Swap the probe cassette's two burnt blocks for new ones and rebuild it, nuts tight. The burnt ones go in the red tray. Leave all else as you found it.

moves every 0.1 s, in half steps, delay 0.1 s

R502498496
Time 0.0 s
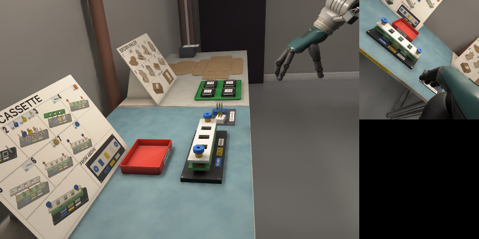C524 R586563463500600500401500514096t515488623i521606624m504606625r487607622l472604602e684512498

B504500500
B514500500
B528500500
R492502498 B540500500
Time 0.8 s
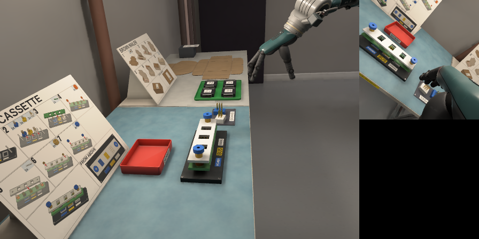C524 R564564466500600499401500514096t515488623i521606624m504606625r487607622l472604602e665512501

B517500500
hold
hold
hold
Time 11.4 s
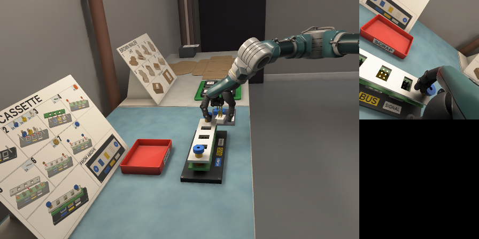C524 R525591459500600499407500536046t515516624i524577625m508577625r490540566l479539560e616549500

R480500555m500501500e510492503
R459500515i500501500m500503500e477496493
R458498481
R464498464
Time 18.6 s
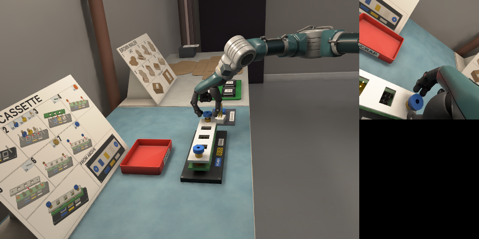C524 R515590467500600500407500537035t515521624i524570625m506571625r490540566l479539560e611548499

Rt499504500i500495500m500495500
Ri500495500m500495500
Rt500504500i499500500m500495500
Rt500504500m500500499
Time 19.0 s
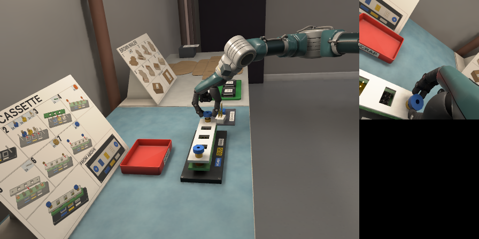C524 R515590467500600500407500537025t515525624i524565626m506565625r490540566l479539560e611548499

Rt500503499i499497499m500498499
Rt501509498i499492498m500495498r500500497l500500498
R501500498t501515496i499489497m500491497
Rt501515496r500500497l501500497
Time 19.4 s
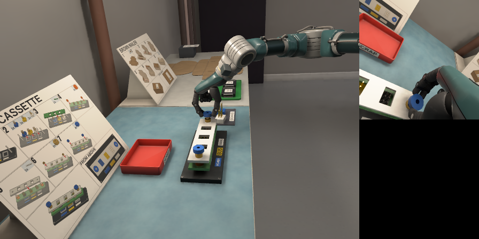C524 R515590467500600500407500537023t515527624i524565625m506565625r490540566l479539559e611548499

R502498496500494500500t501516496m499492497r500500497
R504498497500460500500r500500497l501501497
R504496497500422500500r500500497
R503496499500406500500t503516496r500500497l500500498
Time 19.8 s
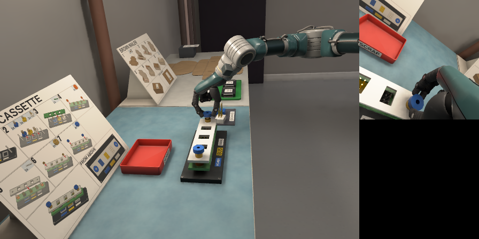C524 R515590467500600500404500527021t514527624i524564625m506563625r490540562l479539556e613548499

R503494499500406500500l500500498
R503494499499422502500r500501497l500500498
R501496498497456501500
Rl500501498
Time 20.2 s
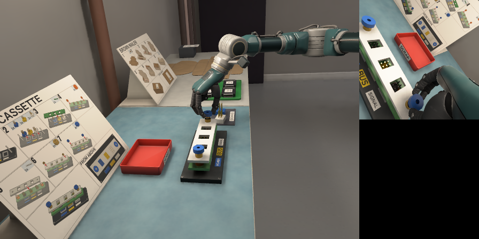C524 R515590467500600501406500465021t515528624i524564625m506563625r490540558l479540553e616548500

R502498496
Rt501515495r499501499
R503490499
R503470499
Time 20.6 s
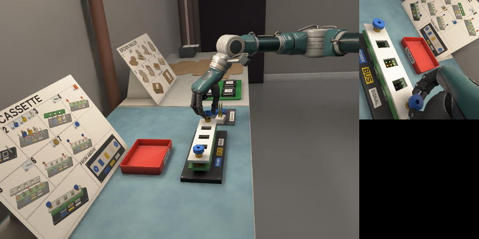C524 R515589467500600500409500459021t515527624i524564625m506563625r490541557l478541551e615549500

R495460487r500502499l500501500
R476474457502504501500
R459496429502510501500e443498474
R449510413500512500500
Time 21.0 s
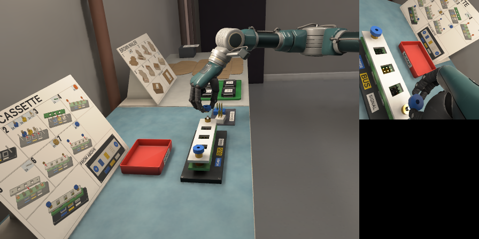C524 R513584464500600500408500460021t514527624i524564625m506563625r490543556l478542551e612547499

R448514407500512500500
R446518406500512500500
R446518406502512501500
R446518406501512503500
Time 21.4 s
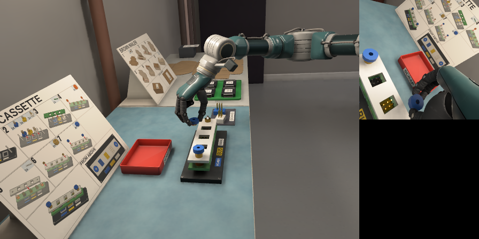C524 R502587446501600500405500468021t514527624i524564625m506563625r490543556l478542551e597549491

R447518405499512502500e432508435
R447518405499512502500e432504429
R446516406502512501500e434504421
R446518406502512501500e436506413
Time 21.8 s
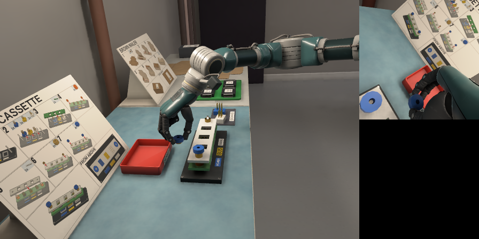C524 R489591427500600499403500477021t514527624i524564625m506563625r490543556l478542551e583550478

R449528413499512502500e446510415
R461550430499510502500
R474566454
R489566477
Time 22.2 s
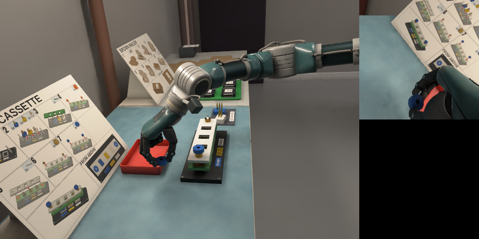C524 R478597409501600500401501484021t514527624i524564625m506563625r490543556l478542551e571552461

R499552493501502503500
R503534499
R503520499
hold
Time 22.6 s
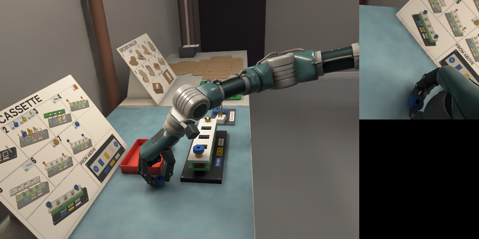C524 R477609407500600500401500486021t514527624i524564625m506563625r490543556l478542551e571558457

hold
Rt501514497i499492498m500494498
Rt500506499i500497499m500497499
R503498499t500499500i500501500m500501500
hold
